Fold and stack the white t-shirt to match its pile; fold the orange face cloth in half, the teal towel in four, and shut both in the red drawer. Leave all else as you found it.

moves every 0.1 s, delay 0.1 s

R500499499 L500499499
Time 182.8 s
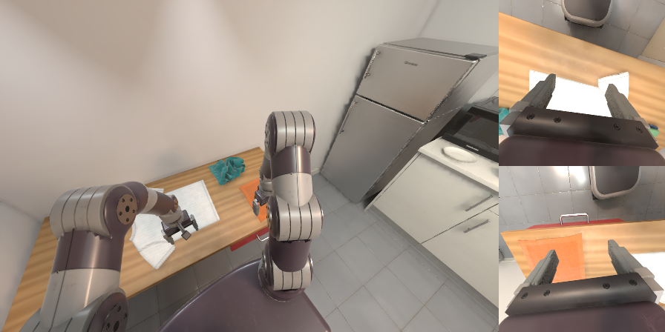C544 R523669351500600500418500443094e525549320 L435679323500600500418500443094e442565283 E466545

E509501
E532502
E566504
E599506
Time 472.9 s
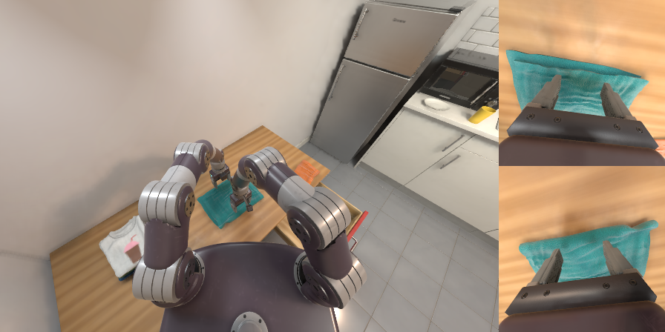C551 R494702341499600500422500437076e515584312 L466703375500600500577500564075e463594328 E500552

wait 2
L501499499
hold
R500500499
R500503499 L501502499
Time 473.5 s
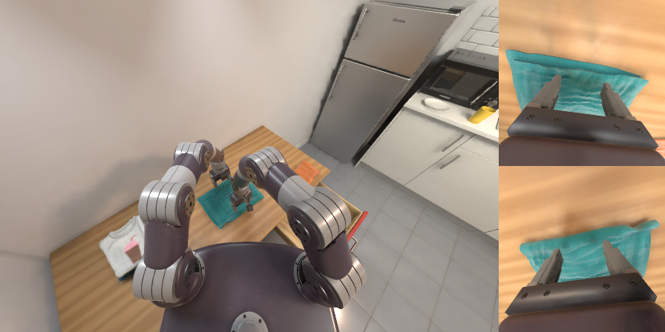C551 R495702341499600500422500437076e516585312 L466703375500600500577500564075e463594328 E500552

R500507498 L501506499
R501511498500499500500 L501510499
R500513498 L501512499
R500514499 L502513499
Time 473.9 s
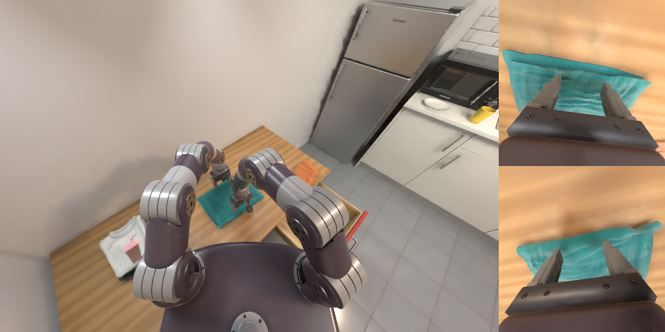C551 R495706341500600500423500436076e515588313 L466706375500600500577500564075e463598329 E500552

R500514498500500499500 L502512500
R500511498 L502510499
R500508498 L501507499
L501504499500501499500
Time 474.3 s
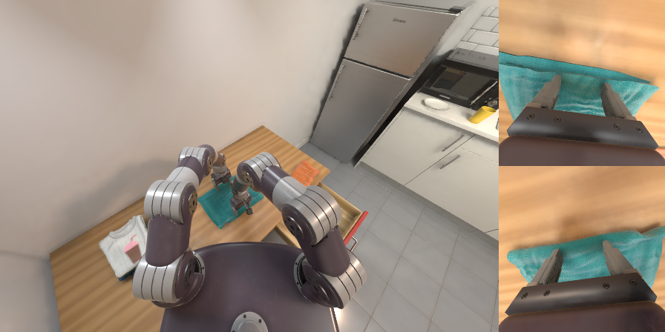C551 R494711341501600500423500436076e513593314 L467711375500600500577500564075e464602329 E500552

hold
R501500499
hold
hold
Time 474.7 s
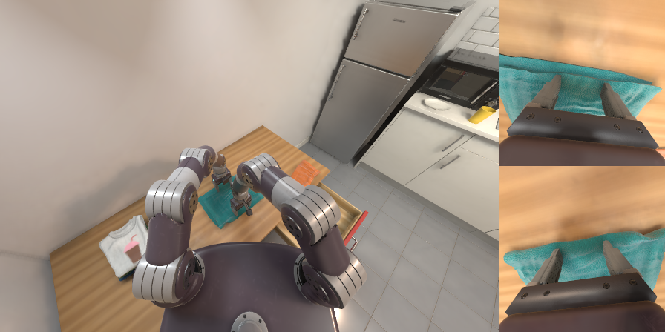C551 R495712341500600500423500436076e513593314 L467712375501600500578500563075e464602330 E500552

R500500499 L500500499501499501500
R500502499500500501500 L500502499
R500503499 L501502499
R501503499 L501502499
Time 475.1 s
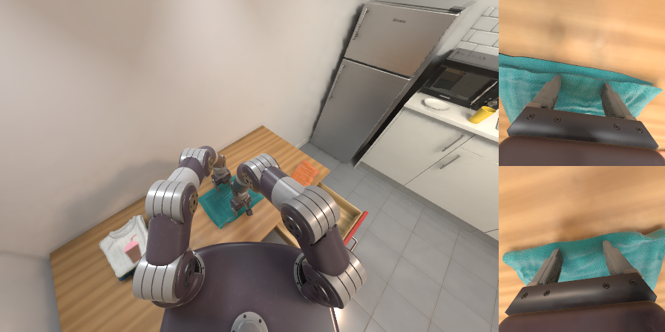C551 R494713341500600500423500436076e513594315 L466713375500600501577500564075e464603330 E500552

L500503499
hold
R501502499
hold
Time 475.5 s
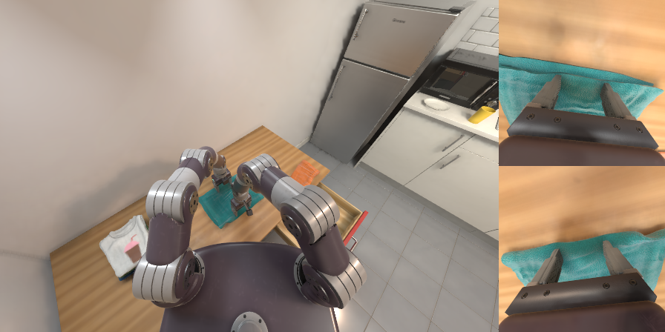C551 R494713341500600500423500436076e513594315 L466713376500600501577500564075e464603330 E500552

R500502499
hold
R501502499 L500502499
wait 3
R501501499500500499500 L500501499499500500500
hold
R500502499 L500502499
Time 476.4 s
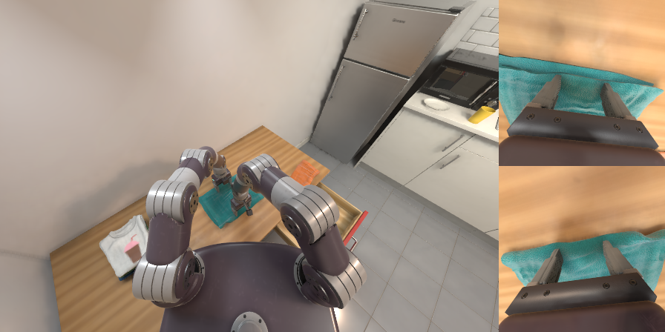C551 R494713341500600500423500436076e513594315 L466713376500600500577500564075e464603330 E500552

R500502499500500500494 L500503499500500500495
R501502499
R501503499 L500502498
hold
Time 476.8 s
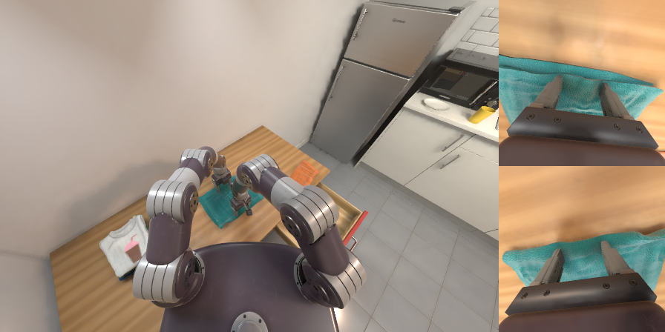C551 R494713341500600500423500436071e513594315 L466713376500600500577500564070e463603331 E500552

R501502499500500500494 L500503498499500500494
hold
hold
R501503499
R501503499500500500494 L500503499500500500494
